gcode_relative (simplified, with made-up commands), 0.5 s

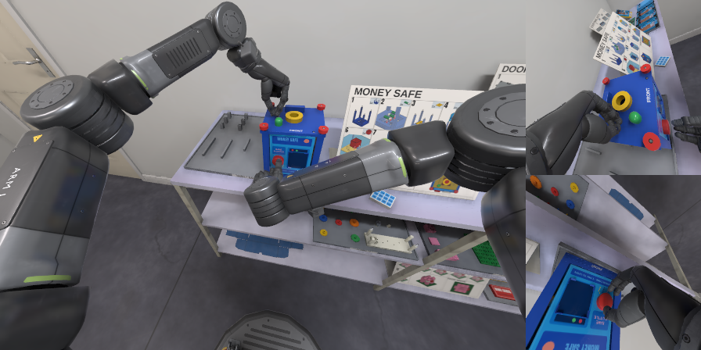R 533 64 100, 100 -1 0, 0 25 -97, 28, tips 15 26 124, 23 70 125, 6 69 125, -10 41 66, -22 39 60. L 639 88 222, 0 -2 -100, -51 86 -2, 0, tips 15 -41 124, 24 -50 125, 7 -50 125, -10 -41 61, -21 -40 55. Base. Head 12 38. Camera 156 18 471, 67 16 -73, 20 -98 -3

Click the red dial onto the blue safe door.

T1 G91 G1 X1.4 Y-0.5 Z0.8 A0.0 B0.0 C0.0 S13.1
T1 M100 (thumb) -0.4 0.4 1.6
T1 M100 (index) 0.0 -5.6 0.3
T1 M100 (middle) 0.0 -5.8 1.3
T1 M100 (ring) 0.0 -1.0 0.8
T1 M100 (little) 0.0 0.0 1.9
T2 G91 G1 X-1.2 Y0.2 Z-17.6 A0.3 B-0.1 C0.0 S0.0
T2 M100 (thumb) 2.8 -20.7 -10.7
T2 M100 (index) -3.6 10.3 -4.4
T2 M100 (middle) -1.3 9.8 -5.6
